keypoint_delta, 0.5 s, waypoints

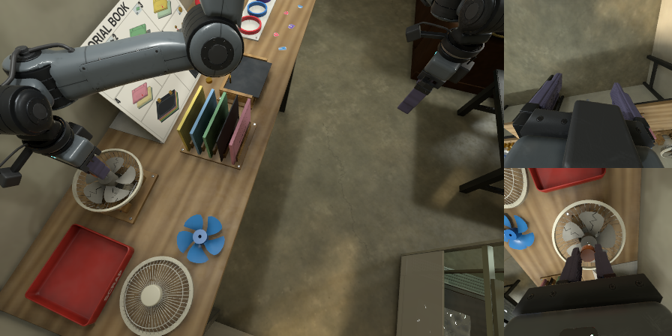R -341 503 219, 0 100 -1, -93 0 37, 27. L 407 470 411, 0 100 0, -65 0 -76, 94. Base. Camera 1490, 1 91 41, 100 -1 0

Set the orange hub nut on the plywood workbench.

R595485494475500509526500494 L500500500 B500500500
